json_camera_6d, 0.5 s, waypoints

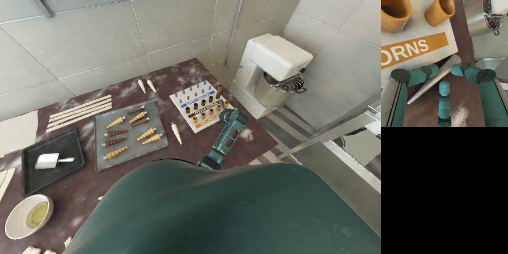R 269 -68 810, 48 -10 87, 88 10 -47, 25, tips 0 -20 152, 18 10 153, -18 10 152. Base. Camera 1472, 0 -50 -86
{"arm": {"position": [0.269, -0.068, 0.810], "rotation": [0.044, -0.990, -0.134, 0.877, 0.103, -0.469], "gripper": 0.025, "thumb": [0.000, -0.020, 0.152], "index": [0.018, 0.010, 0.153], "middle": [-0.018, 0.010, 0.152]}, "base": [0.000, 0.000, 0.000]}

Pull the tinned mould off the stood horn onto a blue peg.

{"arm": {"position": [0.268, -0.064, 0.817], "rotation": [0.044, -0.990, -0.133, 0.877, 0.102, -0.469], "gripper": 0.027, "thumb": [0.000, -0.023, 0.153], "index": [0.019, 0.011, 0.153], "middle": [-0.018, 0.011, 0.152]}, "base": [0.000, 0.000, 0.000]}
